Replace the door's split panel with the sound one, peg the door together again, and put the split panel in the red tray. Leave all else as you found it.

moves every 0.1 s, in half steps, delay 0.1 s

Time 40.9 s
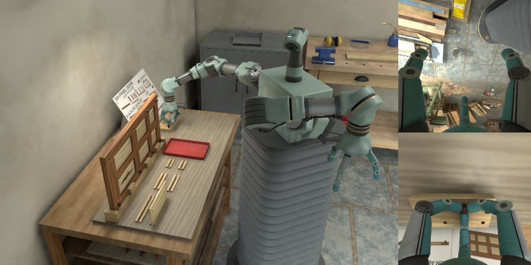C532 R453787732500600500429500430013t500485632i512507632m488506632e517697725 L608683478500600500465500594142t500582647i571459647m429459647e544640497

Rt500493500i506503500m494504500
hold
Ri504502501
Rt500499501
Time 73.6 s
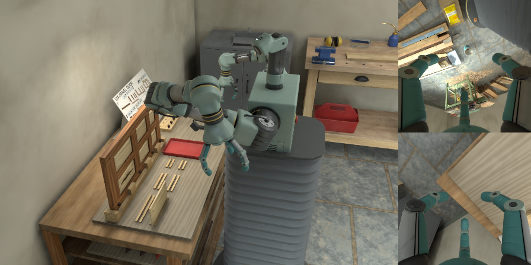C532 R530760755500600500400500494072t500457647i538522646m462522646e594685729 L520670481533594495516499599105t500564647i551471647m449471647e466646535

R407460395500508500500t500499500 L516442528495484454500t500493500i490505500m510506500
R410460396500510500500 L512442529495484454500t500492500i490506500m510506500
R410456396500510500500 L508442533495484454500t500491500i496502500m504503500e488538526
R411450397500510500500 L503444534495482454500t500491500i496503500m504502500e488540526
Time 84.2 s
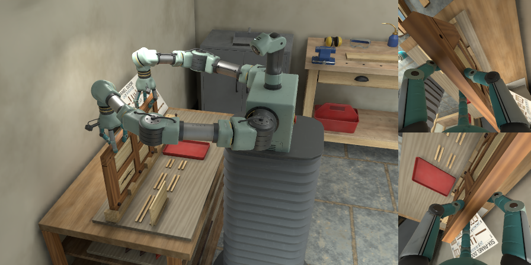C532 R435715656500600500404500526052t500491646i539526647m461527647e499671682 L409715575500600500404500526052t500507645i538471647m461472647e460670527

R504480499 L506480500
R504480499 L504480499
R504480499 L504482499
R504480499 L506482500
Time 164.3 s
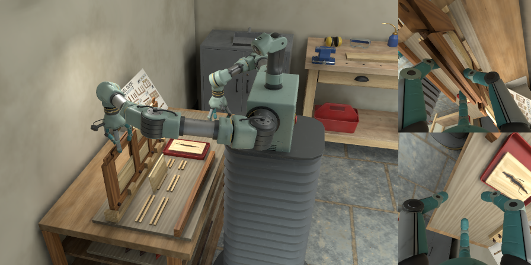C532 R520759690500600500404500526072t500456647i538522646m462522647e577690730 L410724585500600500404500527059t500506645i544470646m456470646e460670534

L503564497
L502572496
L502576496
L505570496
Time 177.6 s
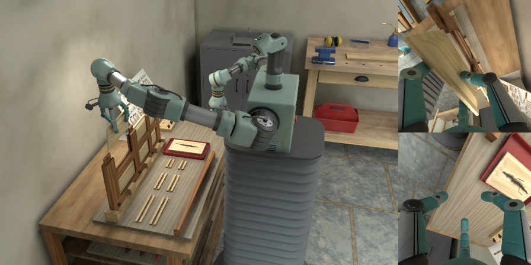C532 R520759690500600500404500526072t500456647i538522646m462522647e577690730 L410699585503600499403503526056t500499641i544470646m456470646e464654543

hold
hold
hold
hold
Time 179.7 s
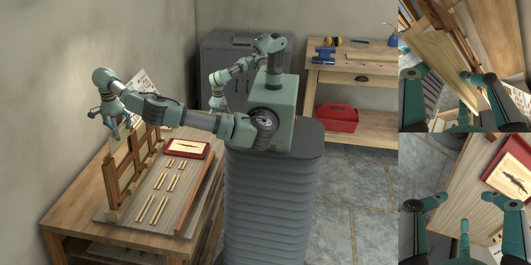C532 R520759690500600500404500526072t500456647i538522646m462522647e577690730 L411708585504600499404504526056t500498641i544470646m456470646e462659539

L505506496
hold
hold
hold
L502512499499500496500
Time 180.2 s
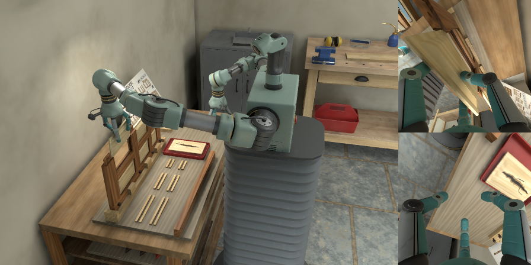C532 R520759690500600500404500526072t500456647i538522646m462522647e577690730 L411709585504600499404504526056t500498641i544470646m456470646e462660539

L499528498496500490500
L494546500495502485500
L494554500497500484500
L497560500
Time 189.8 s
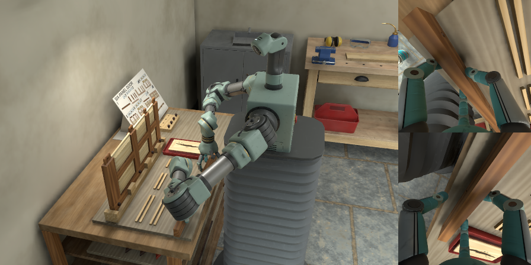C532 R506786628500600501404500529071t500456647i538520646m462522646e520722695 L478786548500600500404499529054t500508646i540473647m460472647e483710480

Rt500508503
Rt500511501
Rt500514499
Rt500517497
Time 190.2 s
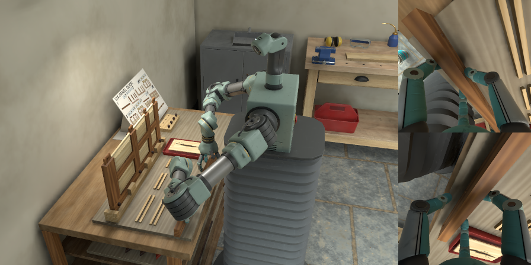C532 R506786628500600501404500529063t500468648i538520647m462522646e520722695 L478786548500600500404499529054t500507646i540473647m460472647e483710480

Rt500515497
Rt500514497
Rt500514496
Rt500512497
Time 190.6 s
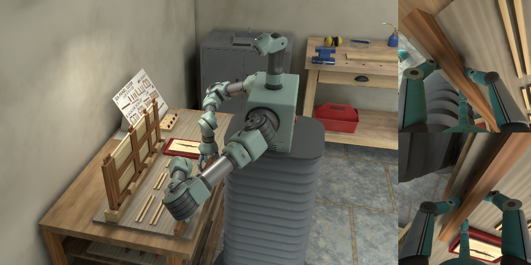C532 R506786628501600501404500529053t500484645i538521647m462522646e520722695 L478786548500600500404499529054t500507646i540473647m460472647e483710480

Rt500511498
Rt500510499i500498499
Rt500510499
Rt500512496
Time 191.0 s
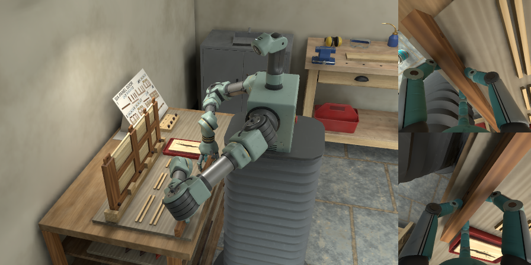C532 R506786628501600500404500529052t500488647i538524647m462524646e520722695 L478786548500600500404500528054t500507646i540472647m460472647e483710480

Ri500496500
Ri499495500m500497500
R501492502e501502502 L501492502
R501474502e494490502 L501472502
R501448502 L501446502500502500500
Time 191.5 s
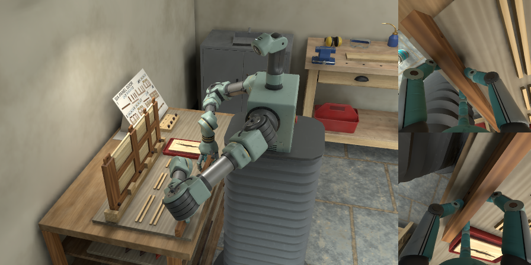C532 R506785628501600501404500529052t500490647i539525647m462526647e520722696 L478785548500600500404500528054t500507646i540471647m460472647e483710480

R498416501 L497416503
R490392506 L488394508
R474380512 L472382514
R458378518e475398517 L459380520
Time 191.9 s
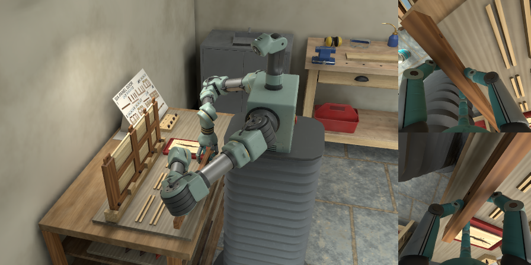C532 R504770628500600501404500529052t500490647i539525647m462526647e514708697 L476770548500600500404500529054t500507646i540471647m460472647e480702479

R442384524500498500500 L444384524
R433388529 L437386528499498498500
R427390532 L433388529
R427390532 L431388530
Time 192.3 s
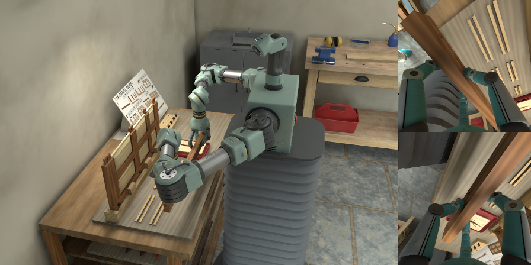C532 R493751633500600501404500528052t500490647i539525647m462526647e512692700 L465751553500600500404500528054t500506646i540471647m460472647e475691483

R427390532e497422505 L431390530
R428390530 L430390532
R427390532500498500500 L430390532
R426390530 L430390532501498502500
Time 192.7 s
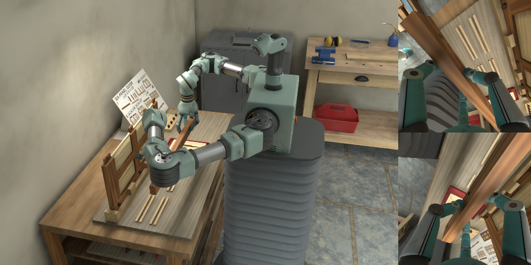C532 R480733638500600500404500528052t500490647i539525647m462526647e512678700 L453733558500600500404500528054t500506646i540471647m460472647e470680490

R426390530e493438485 L428390530
R426392530 L426394530
R421398531 L421400534
R414412535501498502500 L414414535498500501500
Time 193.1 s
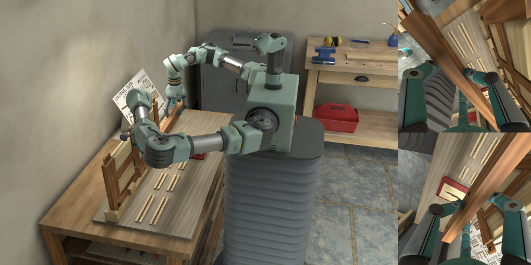C532 R467715644501600500404501527052t500490647i539525647m462526647e510666697 L440715563500600501404500527054t500506646i540471647m460472647e467667499

R401432538 L405432540
R392454540e463494445 L399452539
R392476540e459514440 L399474539
R402492537 L407490536
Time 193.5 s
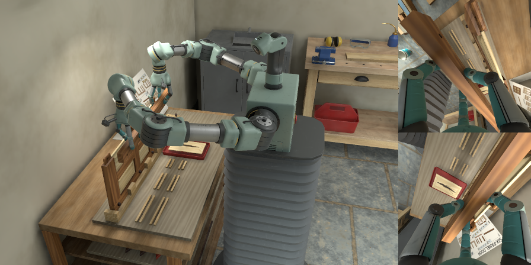C532 R449706651501600500404501527052t500490647i538525647m462526647e505663689 L423706570501600500404501527054t500506646i540471647m460472647e464660514

R420500530 L421498531
R439502524 L437500525
R459500517 L456498517
R475498511 L472498511
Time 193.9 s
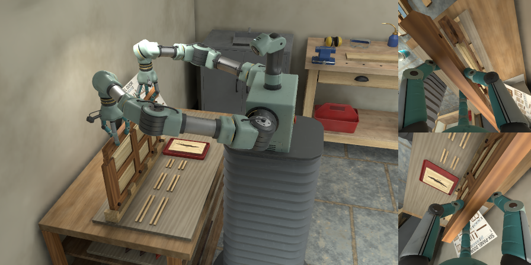C532 R436707655501600500404501527052t500490647i538525647m462526647e500665681 L410706575501600500404501527054t500506646i540471647m460472647e462659527

R488498505 L488498505
hold
hold
hold
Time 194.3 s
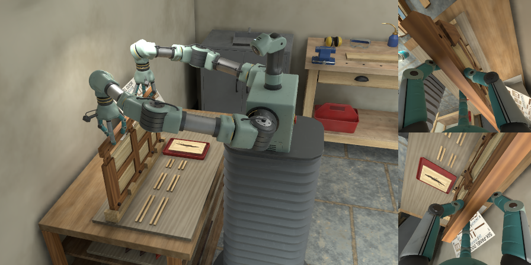C532 R434707656500600501404500527052t500490647i538525647m462526647e499665679 L408707575500600500404500527054t500506646i540471647m460472647e462659530

hold
hold
L506498500
R507496499
L507498499
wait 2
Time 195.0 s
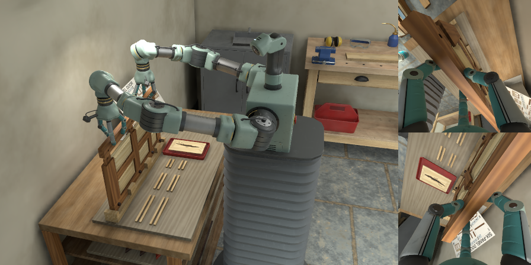C532 R434707656500600501404500527052t500490647i538525647m462526647e499665680 L408707575500600500404500527054t500506646i540471647m460472647e462659529

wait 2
R504500499 L504500499
R507504499500500503500 L503506500
R509508498 L503510500501502502500
R507510499 L504510502
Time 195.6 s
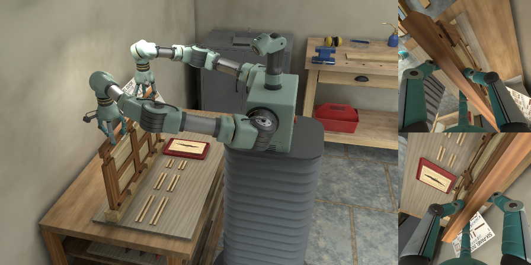C532 R435708656500600501404499527052t500490647i538526647m462526647e499666681 L408708575500600500404500527054t500506646i540471647m460472647e462660529

R506510500 L506510500
R504510499 L506510500
R504510499 L506512500
R504510499 L506512500
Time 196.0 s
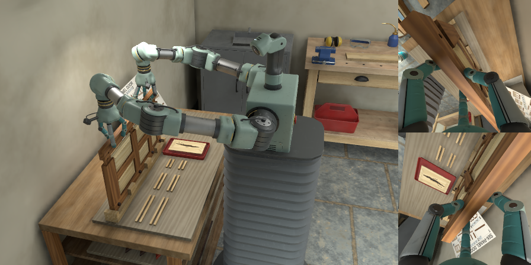C532 R435710656499600501404499527052t500490647i538526647m462526647e499668681 L408710575499600501404499528054t500506646i540471647m460472647e462661528

R506512500 L506512500
R504512499 L506510500
R504512499 L506510500
R504510499 L506510500
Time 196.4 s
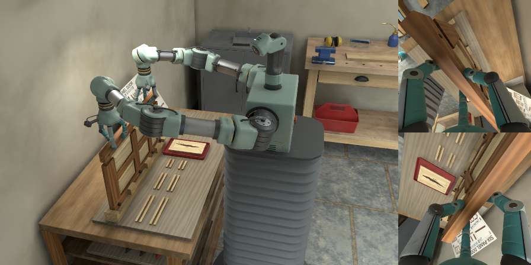C532 R435713656499600501404499527052t500490647i538526647m462526647e499669682 L408713575499600501404499528054t500506646i540471647m460472647e461663527

R504510499 L506512500
R504510499 L504512499
R504510499 L504512499
R504510499 L504510502
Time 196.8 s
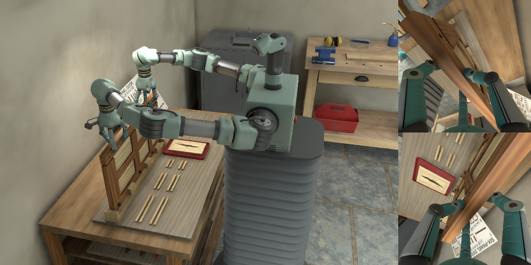C532 R435715656499600501404499527052t500490647i538526647m462526647e500671682 L408715575499600501404499528054t500506646i540471647m460472647e461664527

R504508499 L504508502
L506504500
R504500499
hold
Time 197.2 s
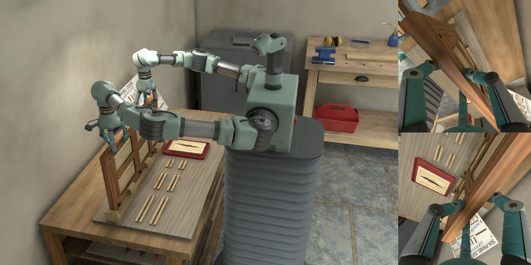C532 R435717656499600501404499527052t500490647i538526647m462526647e500672683 L408716575499600501404499528054t500506646i540471647m460472647e461665527

hold
L503500500
hold
R503498500 Lt500500499
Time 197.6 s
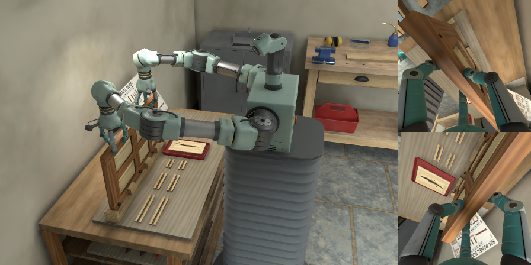C532 R435717656499600501404499527052t500491647i538526647m462526647e500672683 L408717575499600501404499528054t500506646i540471647m460472647e461665527

Lt500507499
Lt500507499
Lt500507498
Lt500507498
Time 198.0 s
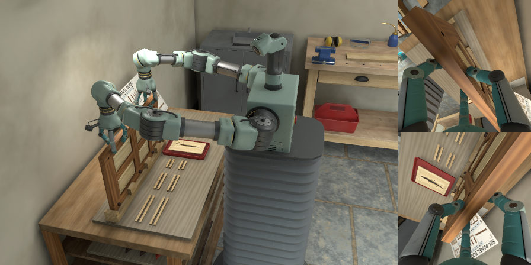C532 R435717656499600501404499527052t500491646i538527647m462526647e499672683 L408717575499600501404499528056t500514645i541476647m460476647e461665527

R504498499500500500500 Lt500507498
Lt500512501
hold
hold
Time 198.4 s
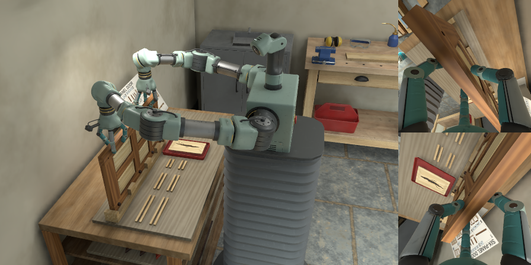C532 R435717656499600501404499527052t500491646i538527647m462526647e499672683 L408717575499600501404499528064t500526645i541476647m460476647e461665527

hold
hold
Rt500493499
hold
Rt500493499
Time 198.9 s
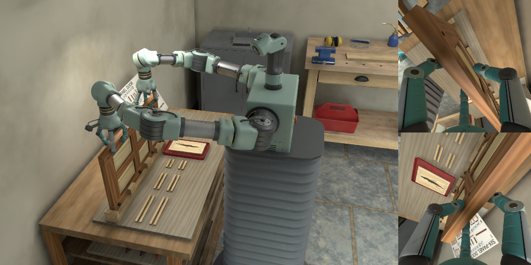C532 R435717656499600501404499527054t500486645i538525647m462524647e499672683 L408717575499600501404499528066t500528645i540476647m460476647e461665527

Rt500493498
Rt500490500
Rt500488501
Rt500487502
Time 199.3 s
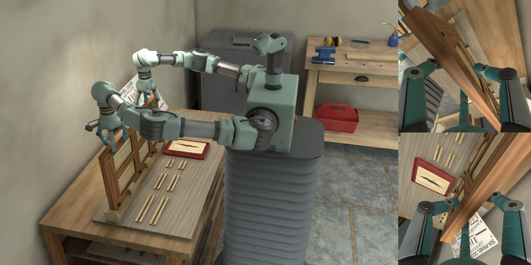C532 R435717656499600501404499527060t500476645i538524647m462524647e499672682 L408717575499600501404499528066t500528645i540475647m460475647e461665527

hold
hold
R503478500t500501500i500498500m500499500 L504480499t500503501i500501500m500501500
R501458502t500504500i500500501m501500500 L507460499t500499500i500500501m500500501
